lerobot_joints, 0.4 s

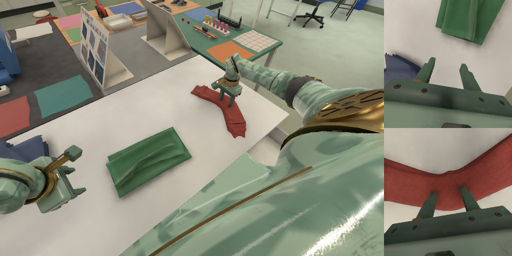R joints 37 55 -36 63 -145 94 -122, 449 -533 837, 0 0 -100, 100 1 0, 53. L joints 71 44 -85 127 82 -101 24, 410 137 972, 34 -8 -94, -94 0 -34, 56. Torso joints 388. Base. Head -38 55. Camera 106 -44 1414, 45 -35 -82, -61 -79 0
{"right_j1.pos": 36.8, "right_j2.pos": 55.1, "right_j3.pos": -36.2, "right_j4.pos": 63.3, "right_j5.pos": -145.0, "right_j6.pos": 93.7, "right_j7.pos": -122.3, "right_grip.pos": 48, "left_j1.pos": 71.2, "left_j2.pos": 43.7, "left_j3.pos": -85.2, "left_j4.pos": 127.5, "left_j5.pos": 81.7, "left_j6.pos": -101.2, "left_j7.pos": 24.3, "left_grip.pos": 51, "t1.pos": 387.9, "forward.pos": 0.0, "left.pos": 0.0, "turn_left.pos": 0.0, "pan.pos": -37.9, "tilt.pos": 54.9}

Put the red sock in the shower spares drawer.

{"right_j1.pos": 36.9, "right_j2.pos": 54.6, "right_j3.pos": -36.4, "right_j4.pos": 62.5, "right_j5.pos": -145.0, "right_j6.pos": 93.2, "right_j7.pos": -122.5, "right_grip.pos": 44, "left_j1.pos": 71.2, "left_j2.pos": 43.6, "left_j3.pos": -85.2, "left_j4.pos": 127.4, "left_j5.pos": 81.8, "left_j6.pos": -101.3, "left_j7.pos": 24.3, "left_grip.pos": 51, "t1.pos": 387.8, "forward.pos": 0.0, "left.pos": 0.0, "turn_left.pos": 0.0, "pan.pos": -37.9, "tilt.pos": 54.9}
